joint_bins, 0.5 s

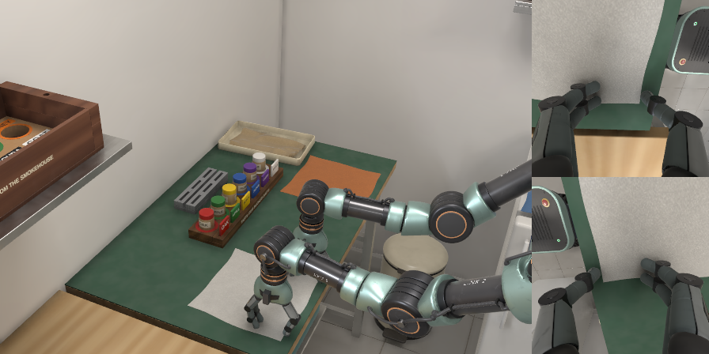R joints 40 -15 52 -11 -92 10, 610 -98 20, 1 0 -100, 100 -1 1, 56, tips 0 -37 145, 12 36 146, -12 36 147. L joints 41 -14 51 -11 -92 9, 613 107 19, 0 0 -100, -100 0 0, 56, tips 0 37 145, 12 -36 147, -12 -35 146. Torso joints 757. Base. Camera 182 1077 1106, 36 -76 -54, -90 -44 2

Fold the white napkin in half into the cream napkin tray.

129 129 124 129 132 128 114 128 128 128 128 128 128 128 128 128 128 128 125 128 131 128 113 128 128 128 128 128 128 128 128 128 128 128 128 128
